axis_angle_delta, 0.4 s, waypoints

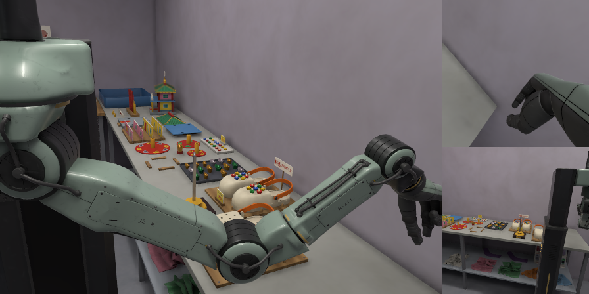R 267 768 243, 19 18 -96, -15 98 16, 8, tips 20 37 149, 21 75 150, 8 53 90, -13 48 80. Base. Camera 677 53 667, -85 40 -33, 42 91 4

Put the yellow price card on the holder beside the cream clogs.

position: 0.0 0.0 0.0; rotation: 0.65 -0.75 -0.08 0.1; gripper: 0.9; thumb: 0.0 -0.1 0.1; index: 0.0 0.0 0.0; middle: 0.0 0.0 -0.1; ring: 0.0 0.0 0.1
base: -10.3 0.0 -0.2
